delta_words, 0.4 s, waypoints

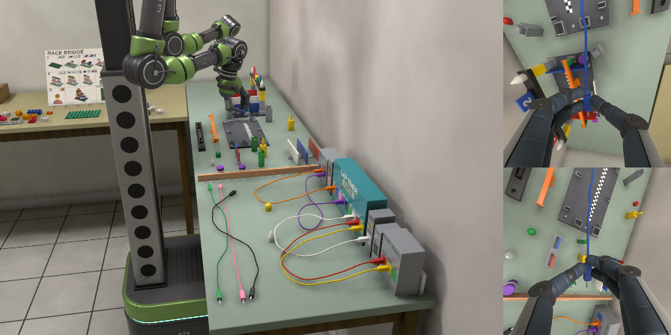R -48 526 1568, 31 87 38, 71 -48 51, 2, tips 0 -10 145, 12 7 146, -12 12 148. L -126 523 2064, 20 96 18, -98 18 11, 5, tips 0 12 145, 12 -11 146, -12 -10 146. Base. Camera 1508, -1 44 90, 100 2 0

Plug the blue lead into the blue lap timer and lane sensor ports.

R right 52 up 26 near 42 tipnear 5 ccw 5 tipright 9 close 2t500512495i500492497m500488495 L right 54 up 25 near 53 tipaway 4 cw 6 tipright 7 close 5t500490496i500508497m500509496 B500500500
